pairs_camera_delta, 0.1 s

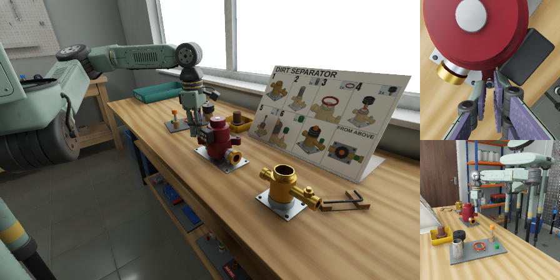R -42 -30 716, 8 89 45, -32 44 -84, 9. Base. Camera 390, -7 -89 -45

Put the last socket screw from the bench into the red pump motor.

position x=+0 y=+3 z=+1 grip=-2 | base forward=+0 left=+0 turn_left=+0.0
